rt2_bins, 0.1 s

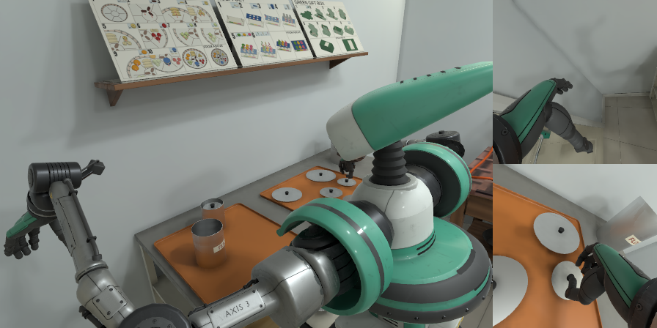R 516 -616 42, 3 0 -100, 88 -48 3, 15, tips 17 26 106, 17 68 108, 7 44 74, -10 40 66, -22 39 59. L 469 575 293, 1 0 -100, -85 -53 -1, 96, tips 15 21 118, 21 -114 119, 4 -115 120, -12 -115 117, -28 -112 97. Base. Camera -188 558 664, 73 -58 -37, -64 -76 -7

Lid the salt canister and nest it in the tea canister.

0 128 127 127 128 128 128 214 128 128 128 128 128 128 128 128 128 128 128 128 128 128 128 128 128 128 128 128 128 0 128 128 128 128 128 128 128 128 128 128 128 128 128 128 128 128 128 128
